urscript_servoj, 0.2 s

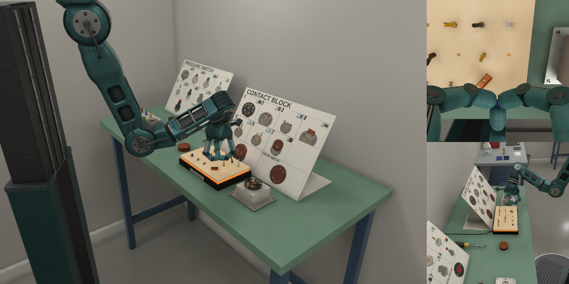R joints -8 10 107 42 -106 112, 419 117 89, 0 1 -100, 1 -100 -1, 4, tips 0 -11 136, 8 5 136, -8 5 136. Torso joints 811. Base. Camera 288 -900 650, 10 90 -43, 99 -11 -1
servoj([-0.1329, 0.1706, 1.8597, 0.7300, -1.8431, 1.9620])
rq_move(249)
set_thumb([0.000, -0.011, 0.136])
set_index([0.008, 0.005, 0.136])
set_middle([-0.008, 0.005, 0.136])
set_torso([0.811])
set_base([0.000, 0.000, 0.0000])

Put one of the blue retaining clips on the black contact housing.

servoj([-0.0076, 0.2599, 1.7322, 0.7449, -1.8934, 1.8461])
rq_move(255)
set_thumb([0.000, -0.009, 0.135])
set_index([0.005, 0.003, 0.134])
set_middle([-0.007, 0.003, 0.134])
set_base([0.000, 0.000, 0.0002])
